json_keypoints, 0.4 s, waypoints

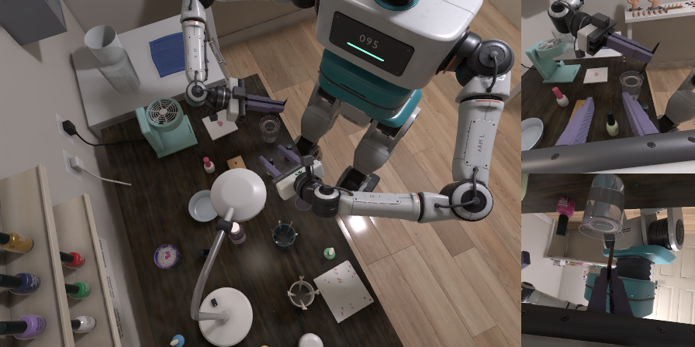R 262 -169 145, -61 72 -34, -76 -65 0, 6. L 409 -88 138, -29 -82 -49, -94 34 0, 54. Base. Camera 755 174 994, -30 -27 -91, -61 79 -4
{"right": {"points": [334.9, -255.6, 186.2, 272.0, -161.1, 145.3, 252.3, -177.8, 145.2]}, "left": {"points": [444.4, 10.2, 197.2, 374.1, -75.4, 137.9, 444.1, -100.7, 138.1]}, "base": [0.0, 0.0, 0.000]}

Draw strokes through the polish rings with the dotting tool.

{"right": {"points": [347.3, -245.5, 180.7, 282.2, -152.8, 139.7, 266.7, -165.9, 139.7]}, "base": [0.1, 0.1, 0.000]}
